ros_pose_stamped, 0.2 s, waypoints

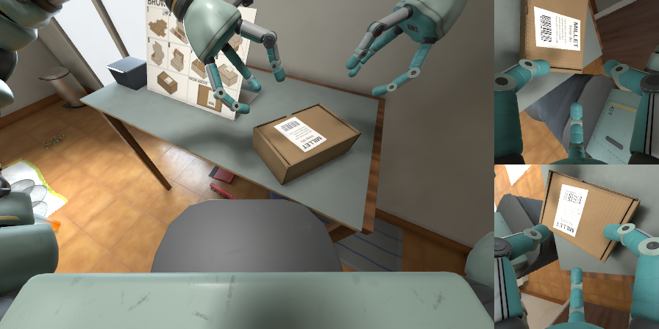R 452 -243 220, -15 56 -82, 22 -79 -58, 75, tips 0 -45 146, 40 22 146, -39 23 147. L 397 -23 220, -21 -66 -72, -22 -69 69, 74, tips 0 45 147, 39 -22 147, -39 -23 147. Base. Head 0 54. Camera 98 -1 387, 59 0 -81, 0 -100 0
right_pose: {position: {x: 0.4525, y: -0.2433, z: 0.2201}, orientation: {x: -0.944, y: -0.127, z: 0.038, w: 0.301}}
right_gripper: {position: 0.0748}
right_thumb: {thumb_x: 0.0000, thumb_y: -0.0453, thumb_z: 0.1461}
right_index: {index_x: 0.0395, index_y: 0.0223, index_z: 0.1465}
right_middle: {middle_x: -0.0392, middle_y: 0.0230, middle_z: 0.1467}
left_pose: {position: {x: 0.3972, y: -0.0226, z: 0.2195}, orientation: {x: 0.917, y: -0.143, z: -0.056, w: 0.369}}
left_gripper: {position: 0.0743}
left_thumb: {thumb_x: 0.0000, thumb_y: 0.0452, thumb_z: 0.1469}
left_index: {index_x: 0.0391, index_y: -0.0223, index_z: 0.1470}
left_middle: {middle_x: -0.0391, middle_y: -0.0230, middle_z: 0.1469}
base: {forward: 0.0000, left: 0.0000, turn_left: 0.000}
head: {pan: -0.003, tilt: 0.937}

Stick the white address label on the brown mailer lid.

right_pose: {position: {x: 0.4564, y: -0.2503, z: 0.2240}, orientation: {x: -0.947, y: -0.122, z: 0.038, w: 0.296}}
right_gripper: {position: 0.0752}
right_thumb: {thumb_x: 0.0000, thumb_y: -0.0455, thumb_z: 0.1461}
right_index: {index_x: 0.0400, index_y: 0.0228, index_z: 0.1462}
right_middle: {middle_x: -0.0393, middle_y: 0.0228, middle_z: 0.1469}
left_pose: {position: {x: 0.3927, y: -0.0172, z: 0.2227}, orientation: {x: 0.917, y: -0.144, z: -0.059, w: 0.368}}
left_gripper: {position: 0.0741}
left_thumb: {thumb_x: 0.0000, thumb_y: 0.0454, thumb_z: 0.1469}
left_index: {index_x: 0.0400, index_y: -0.0230, index_z: 0.1468}
left_middle: {middle_x: -0.0388, middle_y: -0.0223, middle_z: 0.1469}
base: {forward: 0.0002, left: 0.0002, turn_left: 0.001}
head: {pan: -0.006, tilt: 0.936}
